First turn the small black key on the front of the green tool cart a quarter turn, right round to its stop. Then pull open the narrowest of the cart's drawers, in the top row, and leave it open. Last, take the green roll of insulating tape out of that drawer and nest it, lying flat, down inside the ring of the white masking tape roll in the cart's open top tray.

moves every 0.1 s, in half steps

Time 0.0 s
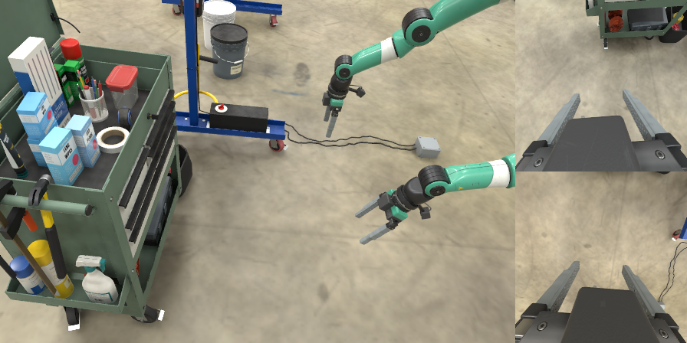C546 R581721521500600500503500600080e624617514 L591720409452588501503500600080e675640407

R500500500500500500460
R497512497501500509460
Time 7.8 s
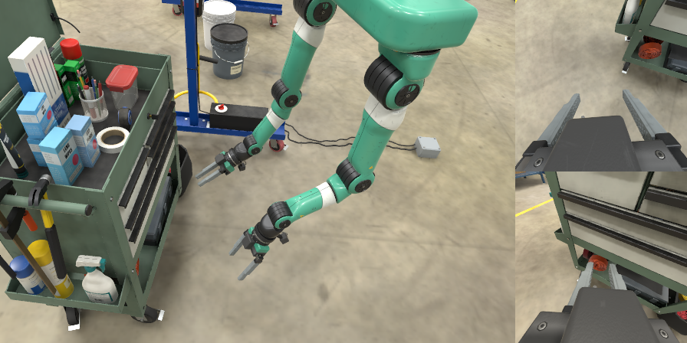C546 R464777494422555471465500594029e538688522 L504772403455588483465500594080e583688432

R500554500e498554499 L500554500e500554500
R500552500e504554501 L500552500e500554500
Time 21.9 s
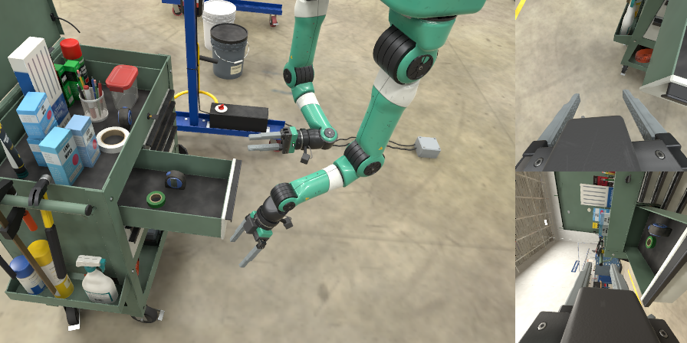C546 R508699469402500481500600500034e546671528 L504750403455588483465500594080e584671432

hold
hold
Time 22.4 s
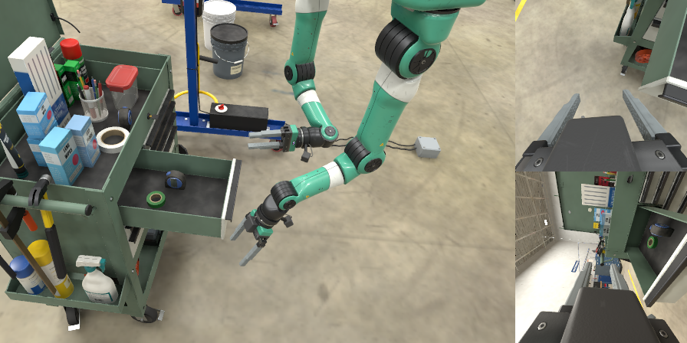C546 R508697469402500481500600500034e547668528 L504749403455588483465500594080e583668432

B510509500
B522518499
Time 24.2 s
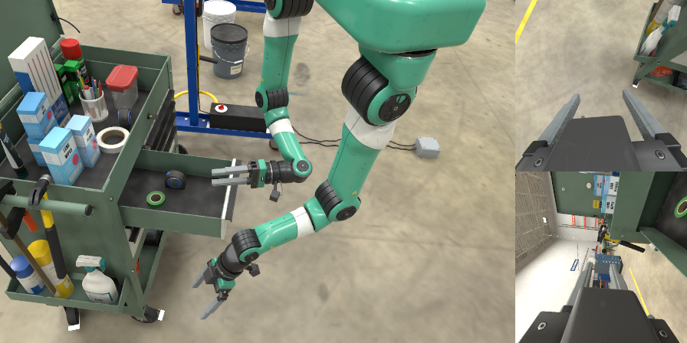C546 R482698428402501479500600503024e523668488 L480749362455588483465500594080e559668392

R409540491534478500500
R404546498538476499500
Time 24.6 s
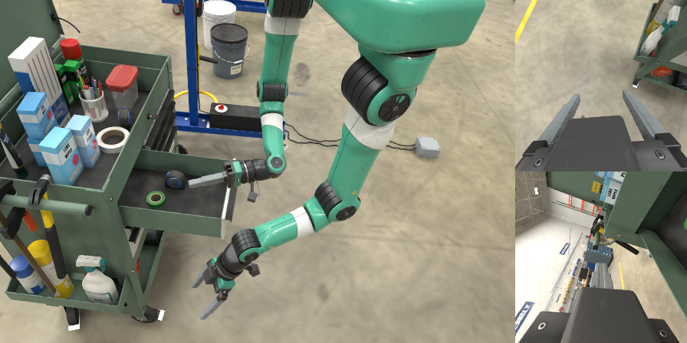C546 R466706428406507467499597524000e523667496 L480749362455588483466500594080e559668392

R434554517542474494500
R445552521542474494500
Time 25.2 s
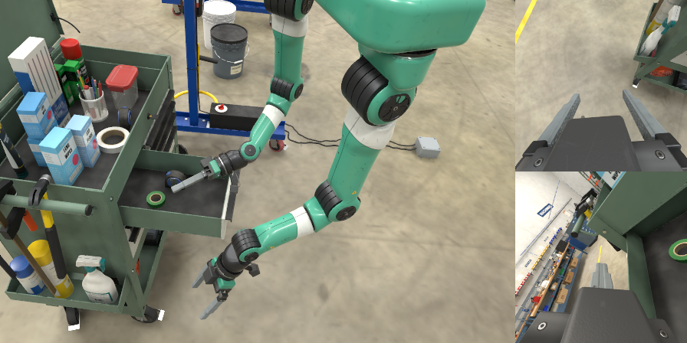C546 R454719432416527454495582556000e534666501 L480749362455588483465500594080e559668392

R472552523541478490500
R471552527541480490500
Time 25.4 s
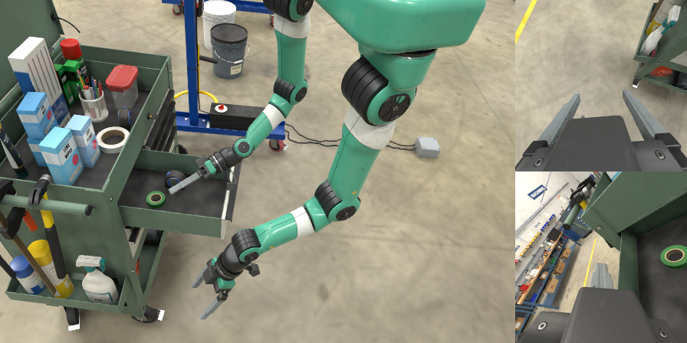C546 R451723434420535452494575566000e537666498 L480749363455588483465500594080e559668392

R471548527538482491500
R475546528536482492500
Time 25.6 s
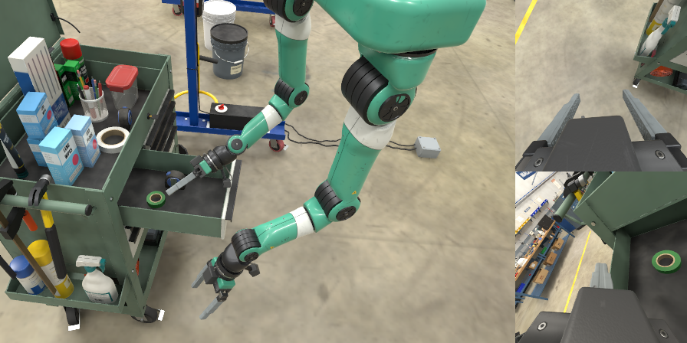C546 R449727436423542452491568573000e538666495 L480749362455588483465500594080e559668392

R473546532536484490500
R471550539539486489500
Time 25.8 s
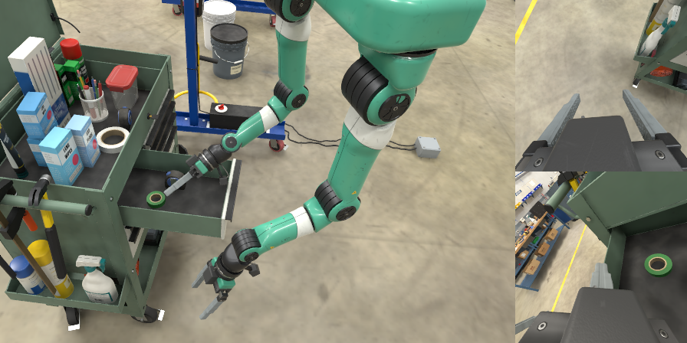C546 R447731439427549453489560579000e538667493 L480749362455588483465500594080e559668392

R467554546542486486500
R468556551544488486500
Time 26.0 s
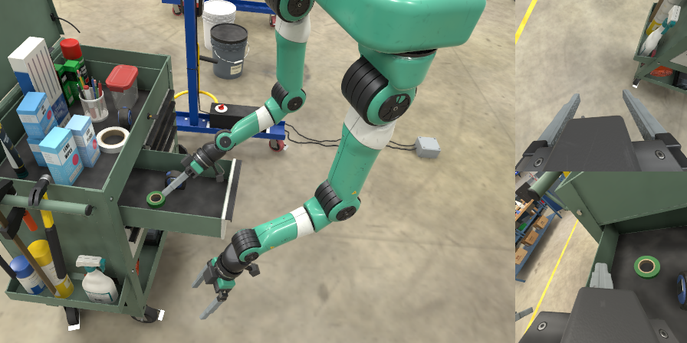C546 R444735442431557456487550586000e535667490 L480749362455588483465500594080e559668392

R467554553544488486500
R471552554545488485500
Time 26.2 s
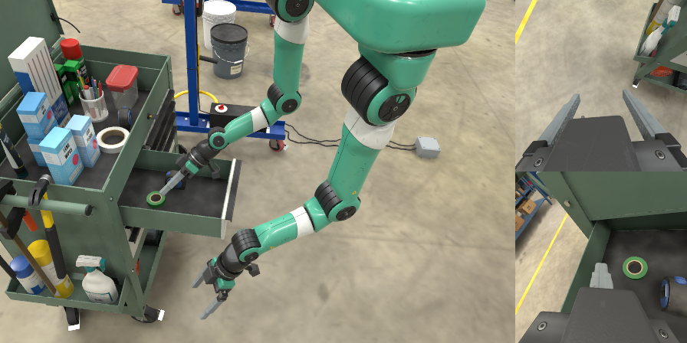C546 R441740446435565461486540591000e532668488 L480749363455588483465500594080e559668392

R471550554543486484500
R473548552543486484500
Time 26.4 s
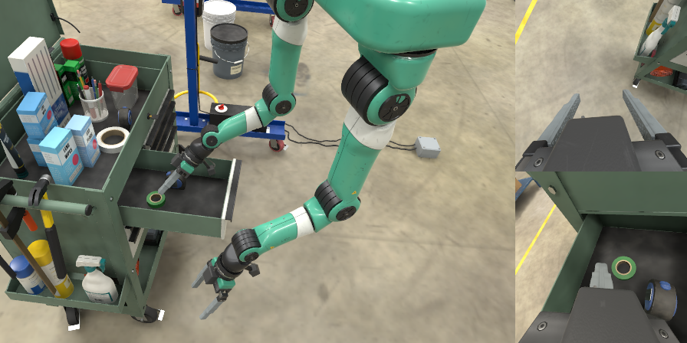C546 R439744451439573467483529594000e528668486 L480749362455588483465500594080e559668392

R479548548543486484500
R484546543543486484500
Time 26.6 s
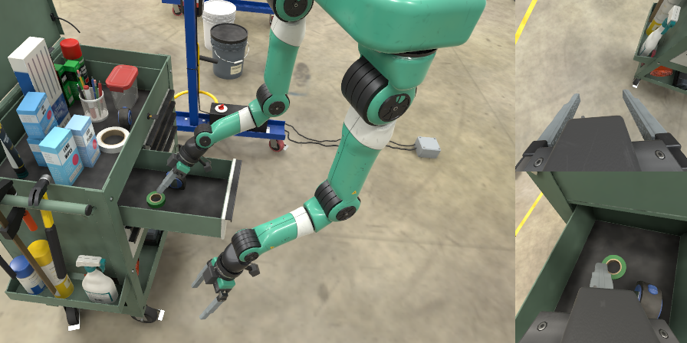C546 R437748455444579474480518596000e524668485 L480749363455588483465500594080e559668392

R491542537541486483500
R495534530534486485500
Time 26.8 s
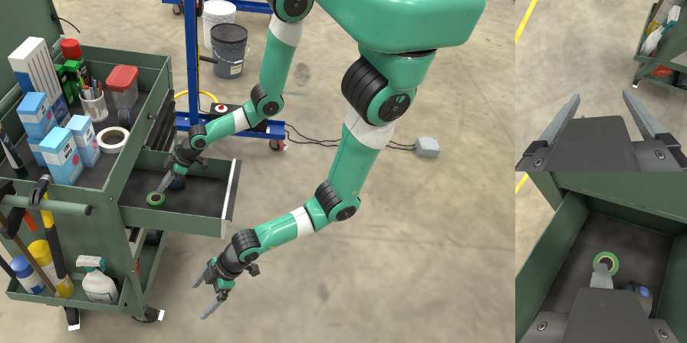C546 R436752458449584481476507597000e519668484 L480749363455588483465500594080e559668392

R498524520527488487500
R500514513
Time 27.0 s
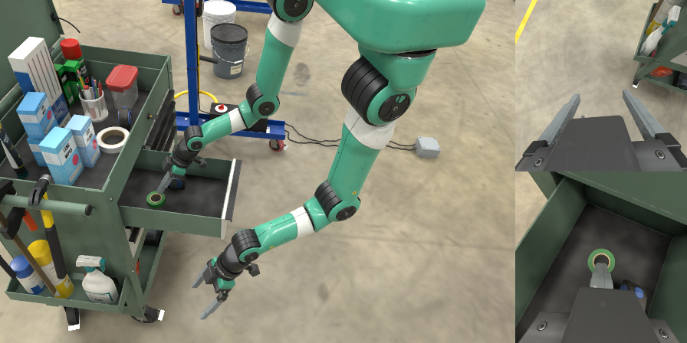C546 R436754460453587486473501596000e516668483 L480749363455588483465500594080e559668392

hold
hold
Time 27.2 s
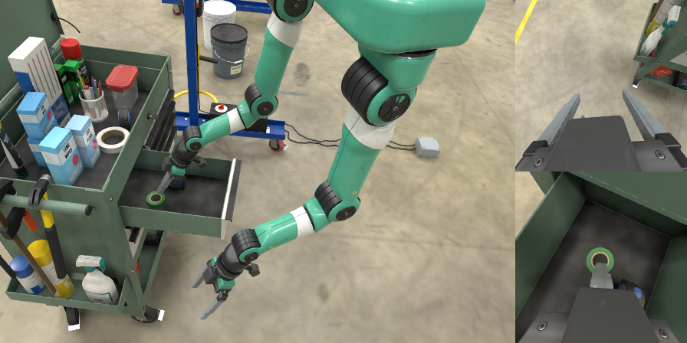C546 R436754460454588487472500596000e515668482 L480749363455588483465500594080e559668392

hold
hold
R491516495
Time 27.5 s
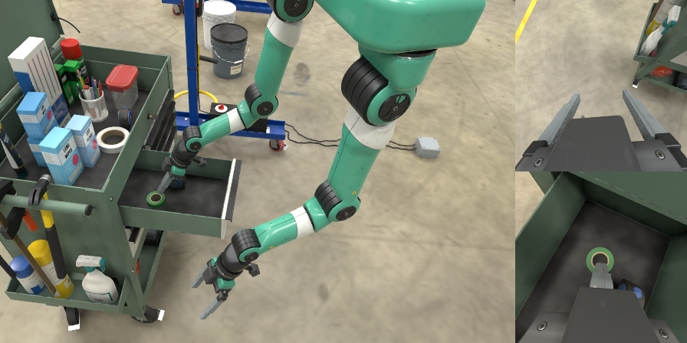C546 R436754460454588487473500596000e515668482 L480749363455588483465500594080e559668392

R483532493
R478540491
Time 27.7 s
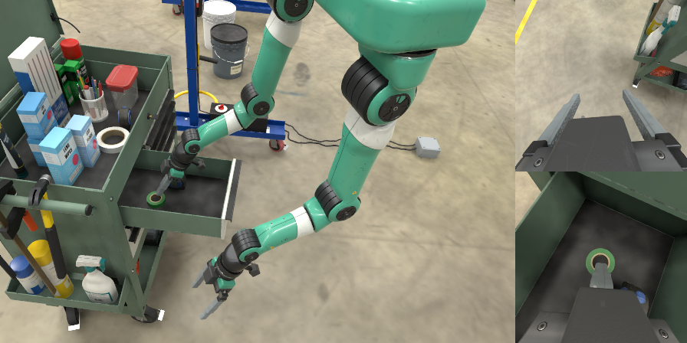C546 R435758460453588487473500596000e512667482 L480749362455588483465500594080e559668392

R481536494
R485530495
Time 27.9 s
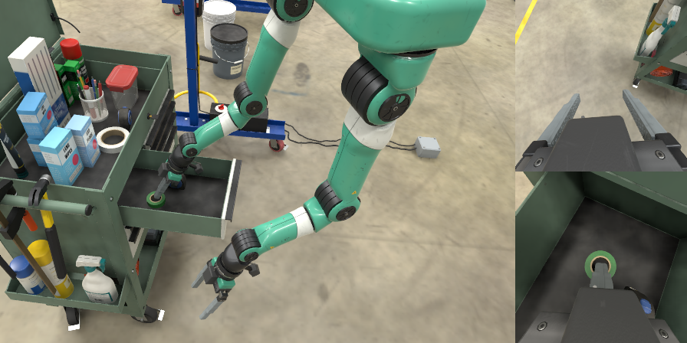C546 R433761459453588487473500596000e507666480 L480749362455588483465500594080e559668392

R489524496500500500512
R490516497
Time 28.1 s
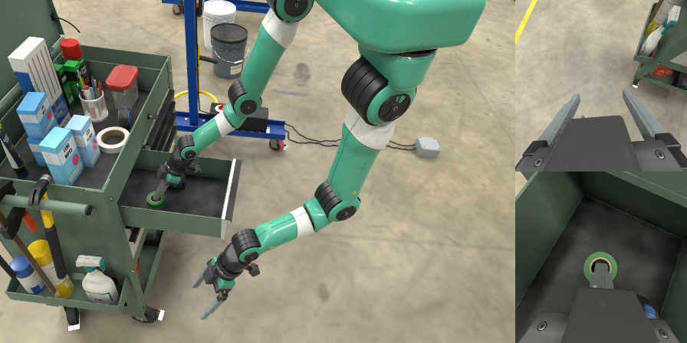C546 R432763459453587487473500596006e503665479 L480749362455588483465500594080e559668392

hold
hold
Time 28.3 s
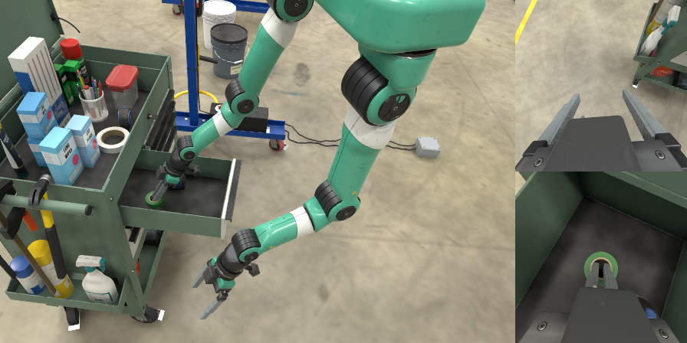C546 R431763459453587487473500596009e501664478 L480749363455588483465500594080e559668392

R504502501
R510490503
